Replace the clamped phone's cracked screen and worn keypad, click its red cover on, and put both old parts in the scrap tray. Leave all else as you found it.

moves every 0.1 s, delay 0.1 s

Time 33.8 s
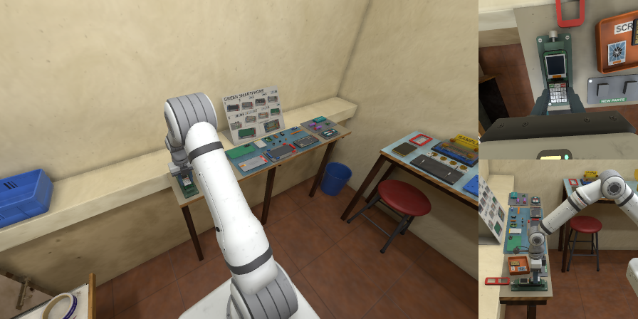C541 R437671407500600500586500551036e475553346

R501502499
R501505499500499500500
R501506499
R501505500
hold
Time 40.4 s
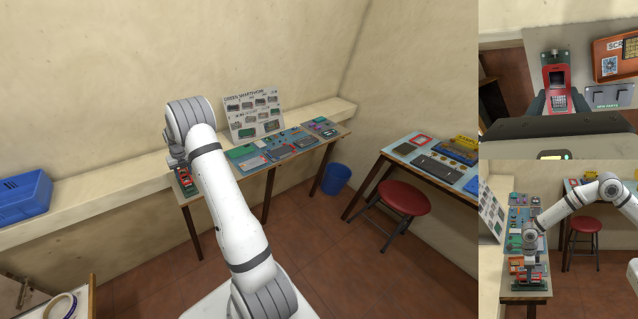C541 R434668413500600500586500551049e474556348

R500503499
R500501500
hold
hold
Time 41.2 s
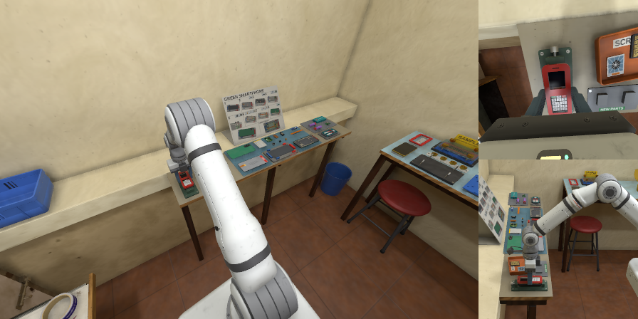C541 R434672412500600499586500551049e474558349

R500510500
R500512500
R500513500
hold
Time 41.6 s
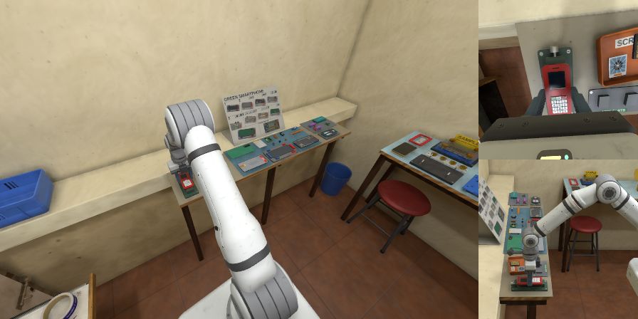C541 R434673413500600500586500551049e473558351

hold
R500507500
R500503500
R500500500
R500498500
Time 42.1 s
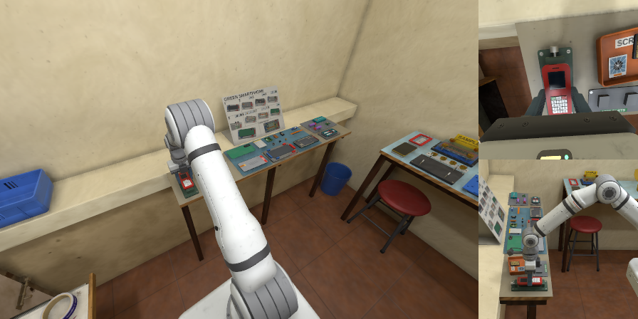C541 R434673412500600500586500551049e473558350

hold
hold
R500497500500500500511
hold
hold
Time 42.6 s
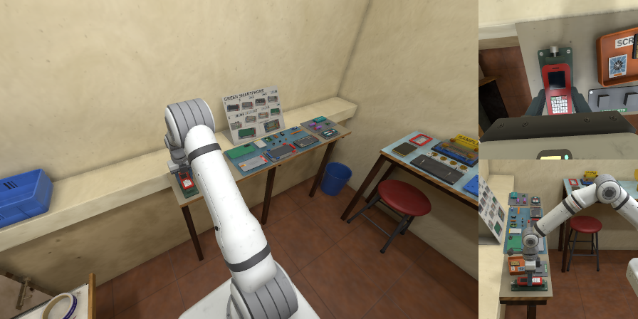C541 R434673412500600500586500551049e474558349

hold
hold
R500501500
hold
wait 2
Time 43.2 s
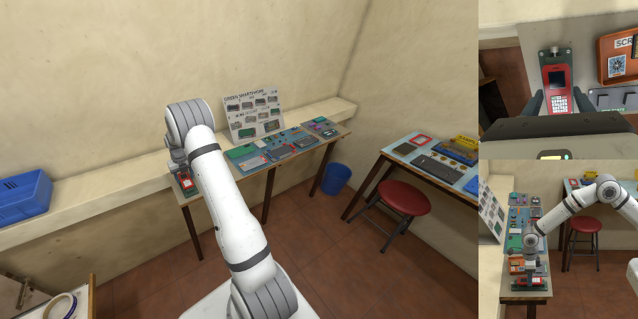C541 R434673412500600500586500551060e474558349

R500495500
R500488500
R500477500
R500467500
R500458500
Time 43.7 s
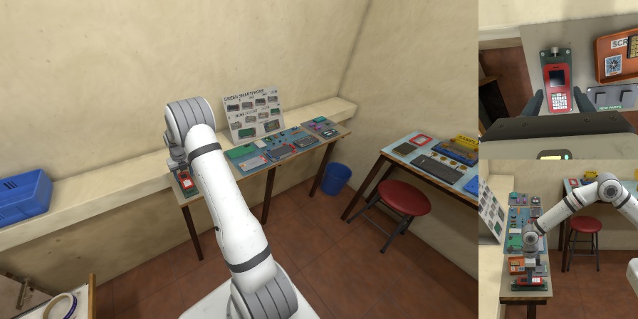C541 R434668412500600500586500551060e474556348

R501455500
R501461499
R500469500
R500479500
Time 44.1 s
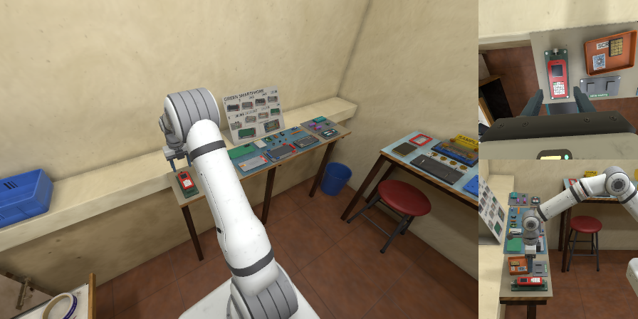C541 R434651412500600500586500551060e478549343

R500487500
R500493500
hold
hold
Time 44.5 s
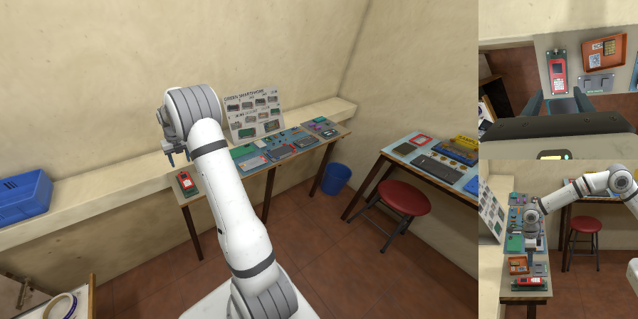C541 R434645412500600500586500551060e479547341

hold
hold
hold
hold
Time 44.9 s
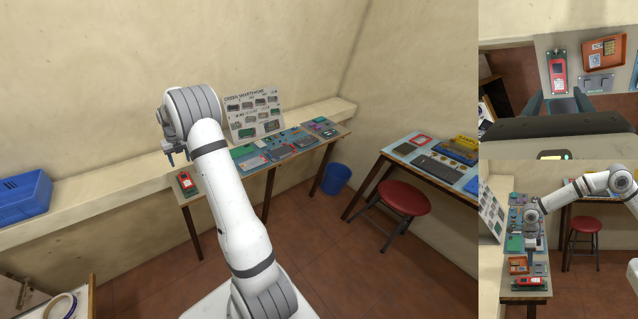C541 R434645412500600500586500551060e479547341

hold
hold
hold
hold
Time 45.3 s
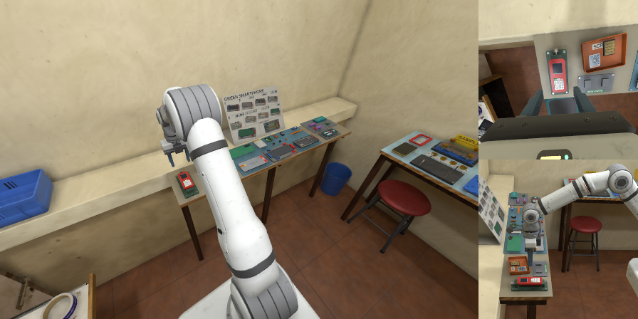C541 R434645412500600500586500551060e479547341

done
